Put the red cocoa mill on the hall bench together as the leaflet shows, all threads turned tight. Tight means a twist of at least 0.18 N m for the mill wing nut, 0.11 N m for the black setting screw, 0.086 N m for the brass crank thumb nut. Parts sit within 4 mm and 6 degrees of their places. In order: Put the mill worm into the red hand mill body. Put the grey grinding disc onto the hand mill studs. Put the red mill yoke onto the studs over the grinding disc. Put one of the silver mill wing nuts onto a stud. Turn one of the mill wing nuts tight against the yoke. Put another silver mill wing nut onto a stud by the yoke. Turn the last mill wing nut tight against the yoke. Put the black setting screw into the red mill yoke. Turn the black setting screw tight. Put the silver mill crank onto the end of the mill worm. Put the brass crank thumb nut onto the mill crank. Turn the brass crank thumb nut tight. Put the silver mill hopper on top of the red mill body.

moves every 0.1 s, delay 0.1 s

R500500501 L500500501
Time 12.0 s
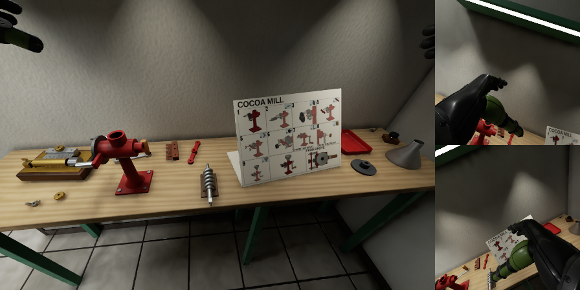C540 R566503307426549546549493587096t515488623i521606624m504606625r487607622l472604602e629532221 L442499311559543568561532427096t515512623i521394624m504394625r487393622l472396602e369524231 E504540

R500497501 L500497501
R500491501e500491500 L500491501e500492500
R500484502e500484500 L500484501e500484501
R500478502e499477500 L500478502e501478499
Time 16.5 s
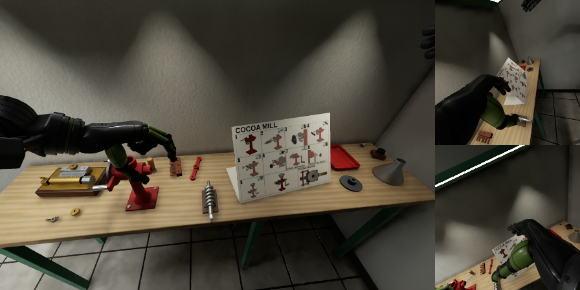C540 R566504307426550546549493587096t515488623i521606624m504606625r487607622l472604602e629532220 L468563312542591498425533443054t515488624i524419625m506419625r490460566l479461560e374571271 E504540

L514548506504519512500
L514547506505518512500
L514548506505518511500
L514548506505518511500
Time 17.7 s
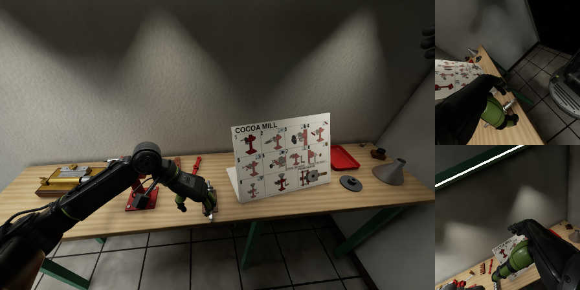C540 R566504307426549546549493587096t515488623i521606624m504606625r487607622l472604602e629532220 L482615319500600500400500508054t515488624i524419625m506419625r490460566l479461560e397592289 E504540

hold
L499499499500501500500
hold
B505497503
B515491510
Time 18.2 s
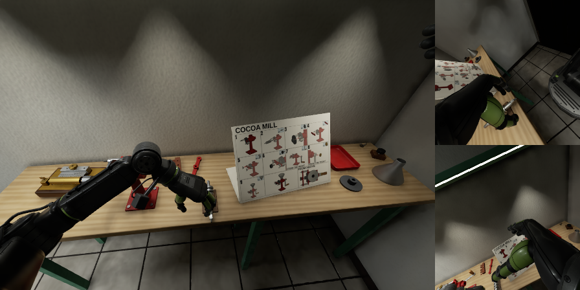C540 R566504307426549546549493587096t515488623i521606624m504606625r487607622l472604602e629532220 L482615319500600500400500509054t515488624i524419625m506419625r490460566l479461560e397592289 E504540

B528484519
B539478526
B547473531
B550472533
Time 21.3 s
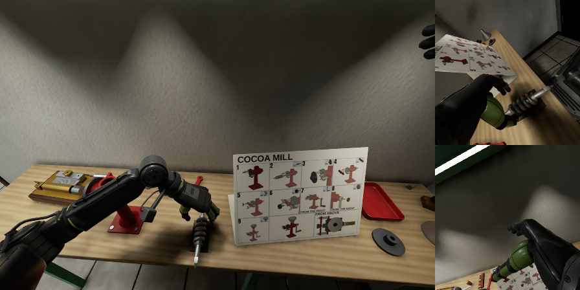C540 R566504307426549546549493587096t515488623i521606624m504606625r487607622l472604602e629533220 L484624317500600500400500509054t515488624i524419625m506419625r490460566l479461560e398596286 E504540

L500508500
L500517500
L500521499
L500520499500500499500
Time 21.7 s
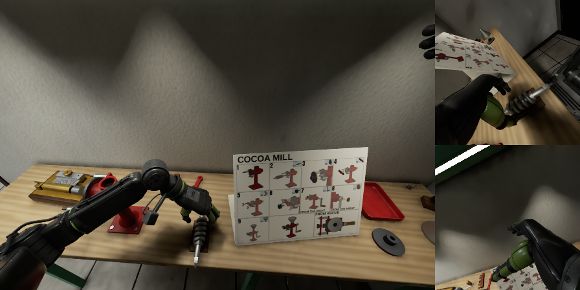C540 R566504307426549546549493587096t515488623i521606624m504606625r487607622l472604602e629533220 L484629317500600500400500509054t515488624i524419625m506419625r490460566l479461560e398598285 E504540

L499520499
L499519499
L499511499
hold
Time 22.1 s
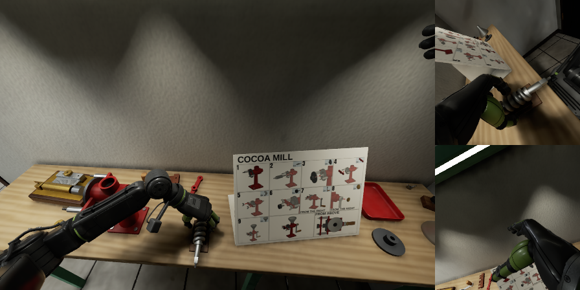C540 R566504307426549546549493587096t515488623i521606624m504606625r487607622l472604602e629533220 L484638317500600500400500509054t515488624i524419625m506419625r490460566l479461560e399600282 E504540

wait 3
L500499500t500494500i500505500m500505500
L500500501
Li500505500m500505500
Lt500496500i500505500m500505500
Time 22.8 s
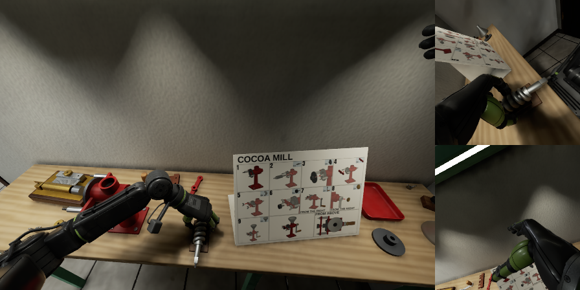C540 R566504307426549546549493587096t515488623i521606624m504606625r487607622l472604602e629533220 L484638317500600500400500509047t515484624i524422625m506422625r490460566l479461560e399601282 E504540

Lt500497500i500505500m500505500
Lt500497500i500505500m500505500
Lt500497500i500505500m500505500
Lt500497500i499500500m500499500
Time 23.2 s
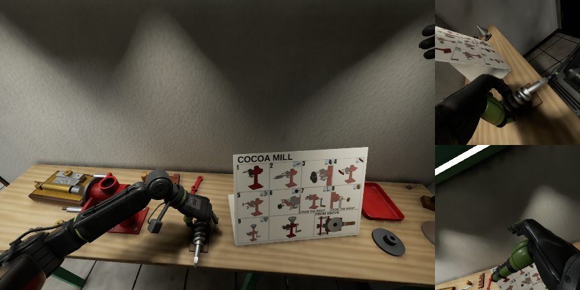C540 R566504307426549546549493587096t515488623i521606624m504606625r487607622l472604602e629533220 L485638317501600500400501509037t515480624i524428626m506428625r490460566l479461560e399601282 E504540

L499499499t500494499i499504499m500503499r500500499
Lt502476494i499512497m500512496r500500497l500500498
Lt504461485i498521494m499521492
Lt505456481i498524492m499522490r500500497l501500497
L499498499t505456480i497525492m499523490r500500497
L499494500m499523490r500500497l501499497
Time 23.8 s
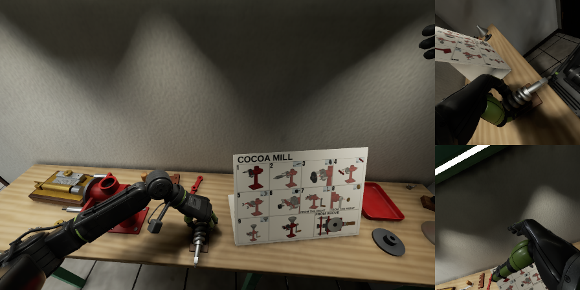C540 R566504307426549546549493587096t515488623i521606624m504606625r487607622l472604602e629533220 L485638317500600500400500509032t515477624i524430625m506430625r490460564l479461558e399601282 E504540

L499488500501500500500r500500497
L500474500r500500497l500500498
L500465499l500500498
L499473499t505456480r500499497l500500498
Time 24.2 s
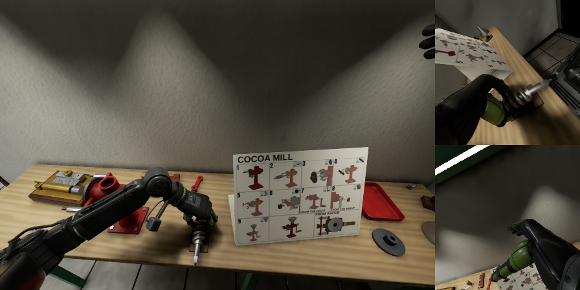C540 R566504307426549546549493587096t515488623i521606624m504606625r487607622l472604602e629533220 L485633317500600501400500509032t515477624i523430625m507430625r490460560l479460555e399599283 E504540

hold
Ll500499498
L500498499
Lr499499499
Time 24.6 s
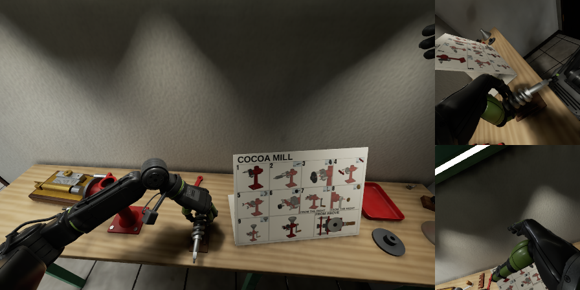C540 R566504307426549546549493587096t515488623i521606624m504606625r487607622l472604602e629533220 L484627317500600501400500509032t515477624i523430625m507430625r490459557l479459552e398597285 E504540

Le507510496
Le514521491
L499498499499500500500r500499499l500499499e518524490
Le520524490
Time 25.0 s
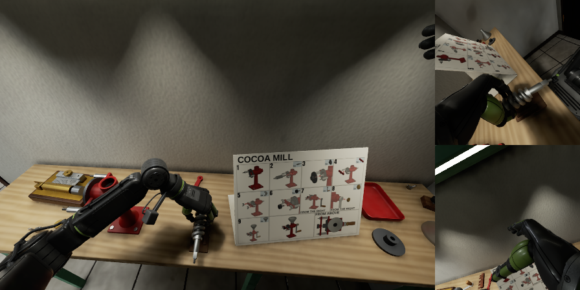C540 R566504307426549546549493587096t515488623i521606624m504606625r487607622l472604602e629533220 L485626317501600501400500509032t515477624i523430625m507430625r490458557l478459552e401602283 E504540

Le522523489
Le519518491
L499498499
hold
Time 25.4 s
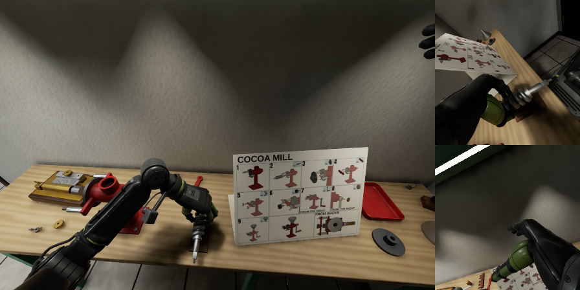C540 R566504307426549546549493587096t515488623i521606624m504606625r487607622l472604602e629532220 L485626317501600500400501509032t515477624i523430625m507430625r490457556l478458551e410611278 E504540

hold
L493489498501496498500
L486480497503492495500
L479473496504488493500
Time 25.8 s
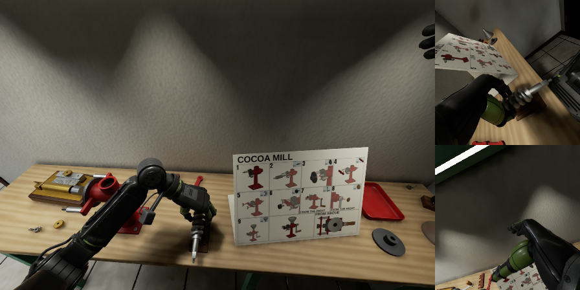C540 R566504307426549546549494587096t515488623i521606624m504606625r487607622l472604602e629533220 L482623317504600503400504503032t515477624i523430625m507430625r490457556l478458551e407611276 E504540

L476469495504486491500
L474466495505486490500e477498475
L474466495505486490500
L475467495505485491500
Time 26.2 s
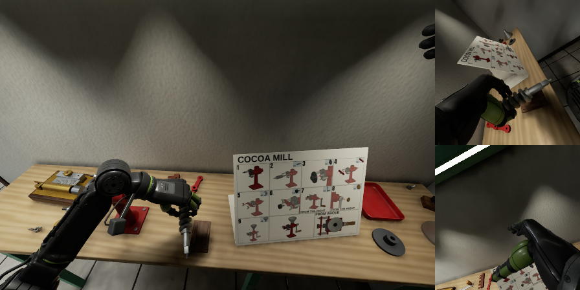C540 R567504307426549546549493587096t515488623i521606624m504606625r487607622l472604602e629533220 L472609315517598512403519483032t515477624i523431625m507430625r490457556l478458551e397610266 E504540

L475467495505485491500
L474467496504485490500
L471468496504485490500
L466471497504485491500e494502471
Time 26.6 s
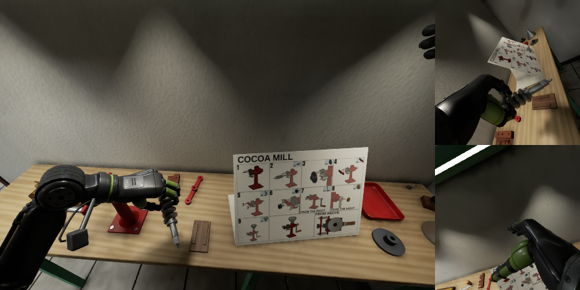C540 R567504307426549546549493587096t515488623i521606624m504606625r487607622l472604602e629533221 L463597314526594522412533466032t515477624i523431625m507430625r490457556l478458551e391608257 E504540

L460473498503485492500e498504473
L454477500501485493500
L450482503500486494500
L448486505500487495500
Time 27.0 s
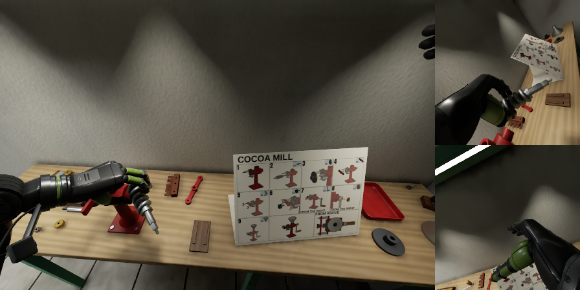C540 R567504307426549546549493587096t515488623i521606624m504606625r487607622l472604602e629533221 L443585315531589533428545447032t515477624i523431625m507430625r490457556l478458551e390609243 E504540

L447489505499487495500
L447490505498487495500
L447490505498488495500
L448489505499488496500
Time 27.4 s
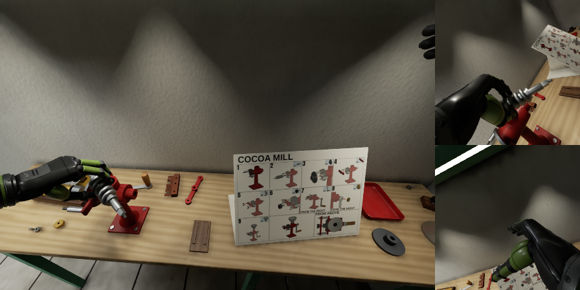C540 R567504307426549546549493587096t515488623i521606624m504606625r487607622l472604602e630533221 L423581317531587537441549436032t515477624i523431625m507430625r490457556l478458551e389609239 E504540

L448489504499487496500
L448489504499488495500
L448489505498488495500
L449491505498487496500
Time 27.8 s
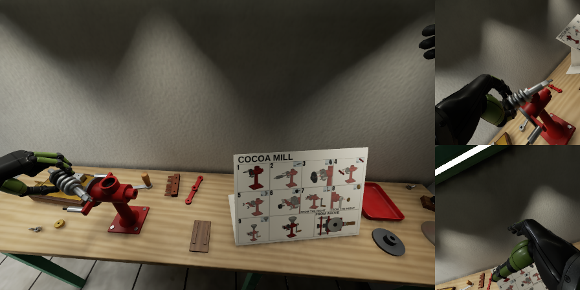C540 R567504307426549546549493587096t515488623i521606624m504606625r487607622l472604602e630533221 L400577320531585542457552426032t514477624i523431625m507430625r490457556l478458551e387607238 E504540

L450495506498486497500
L454507508497486499500
L460519510495485502500
L470533511493485505500
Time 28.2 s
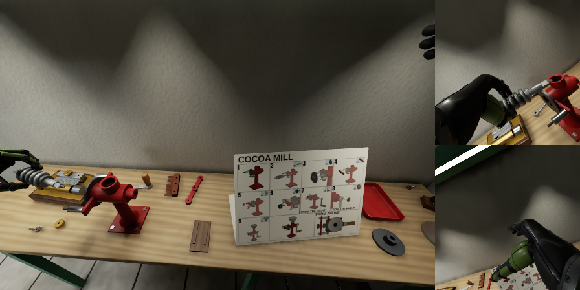C540 R567504307426550546549493587096t515488623i521606624m504606625r487607622l472604602e630533221 L377580324523587544478548415032t514477624i523431625m507430625r490457556l478458551e384603238 E504540

L481542512492487507500t507455479m499522491
L490548512491487508500
L496545511492488508500
L507529507495492505500
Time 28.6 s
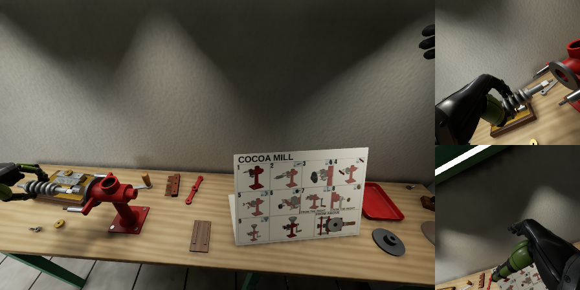C540 R566504307426550546549493587096t515488623i521606624m504606625r487607622l472604602e630533221 L370598329508593537490537408032t515477624i523431625m507430625r490457556l478458551e387606235 E504540

L516511502498497502500
L513501500
L506499499
L502498499500500500500
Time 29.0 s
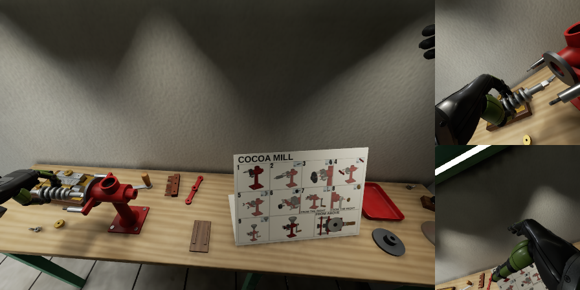C540 R566504307426550546549493587096t515488623i521606624m504606625r487607622l472604602e630533221 L374604330503594534493534406032t515477624i523431625m507430625r490457556l478458551e390609233 E504540

hold
L502497501500500499500
L511495505499503494500
L521494508499505490500
L526495505500503493500
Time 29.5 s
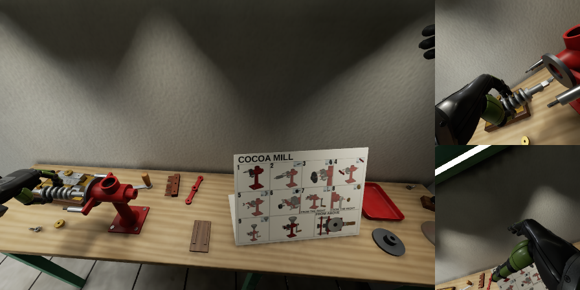C540 R566504307426550546549493587096t515488623i521606624m504606625r487607622l472604602e630533221 L376603331507594533493534406032t515477624i523431625m507430625r490457556l478458551e389609234 E504540

L528496500e509508501
L529497497
L527497497
L517498498
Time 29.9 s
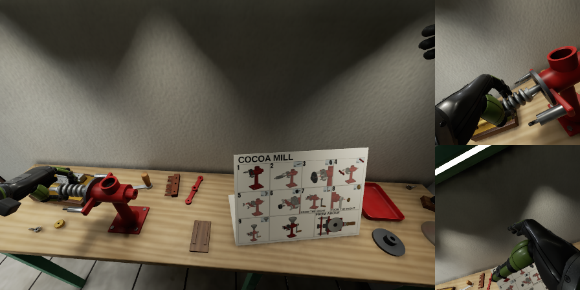C540 R566504307426550546549493587096t515488623i521606624m504606625r487607622l472604602e630533221 L390603331514593533492534406032t515477624i523431625m507430625r490457556l478458551e393612234 E504540

hold
hold
L500498500
hold
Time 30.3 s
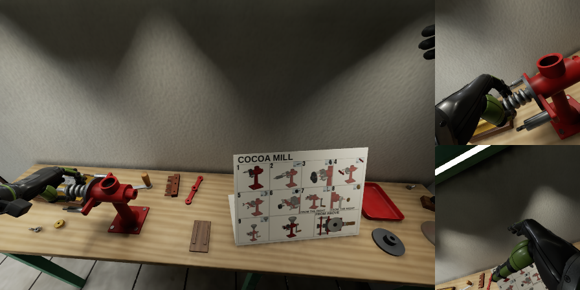C540 R566504307426550546549493587096t515488623i521606624m504606625r487607622l472604602e630533221 L392603331514593533492534406032t515477624i523431625m507430625r490457556l478458551e393612234 E504540

L503498499
L505498499
L506498499500499501500
L505497500
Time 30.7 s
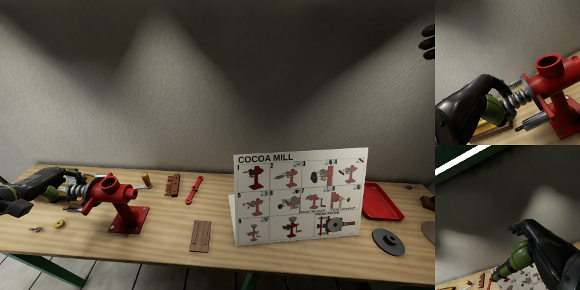C540 R566504307426550546549493587096t515488623i521606624m504606625r487607622l472604602e630533221 L393603331514593533492534406032t515477624i523431625m507430625r490457556l478458551e394613234 E504540

L505498499
L506498499
L506498499
L506498500
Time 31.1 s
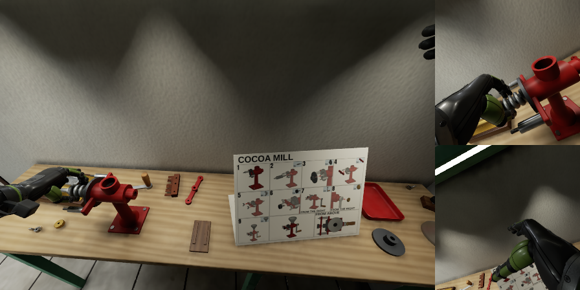C540 R566504307426550546549493587096t515488623i521606624m504606625r487607622l472604602e630533221 L396603331512594533493534406032t515477624i523431625m507430625r490457556l478458551e394613234 E504540

L506498500
L506497499500500501500
L506498499
L506498499
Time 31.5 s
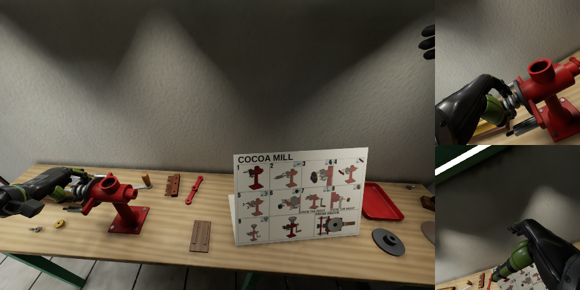C540 R566504307426550546549493587096t515488623i521606624m504606625r487607622l472604602e630533221 L398602330512594533492534406032t515477624i523431625m507430625r490457556l478458551e395613234 E504540

L506498499
L506498500
L506498500t508455479i498523492
L505498499
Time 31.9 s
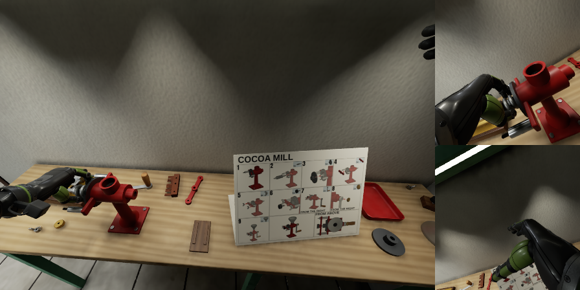C540 R566504307426550546549493587096t515488623i521606624m504606625r487607622l472604602e630533221 L400603330511594533492534406032t515477624i523431625m507430625r490457556l478458551e395614234 E504540

L504498499
L503498500
hold
hold
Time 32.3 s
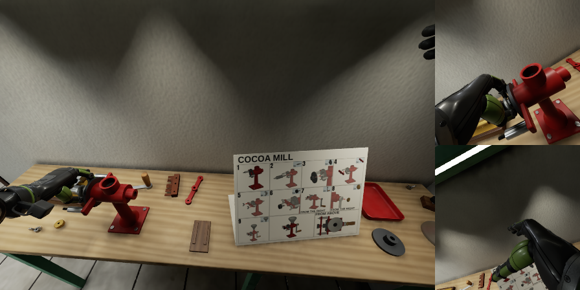C540 R566504307426550546549493587096t515488623i521606624m504606625r487607622l472604602e630533221 L402603330511594533492534406032t516478624i525431625m507431625r490457556l478458551e395614234 E504540

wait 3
L501498500
hold
hold
L501498500
hold
L501499501t505465487i497517495m498517494
L500499501t501487497i499506498m499506498
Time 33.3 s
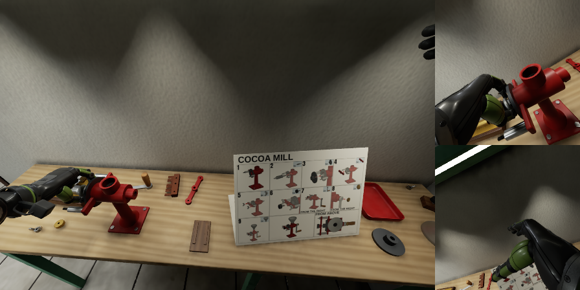C540 R566504307426550546549493587096t515488623i521606624m504606625r487607622l472604602e630533221 L403603330512594533492534406032t516478624i525431625m507431625r490457556l478458551e396614234 E504540

L499499501t500501500i500499500m500499500
Lt500503500i501497500m501497500
L499499500t500504499i500495500m501495500
Lt500507499i500490500m500490500r500500503l500502504
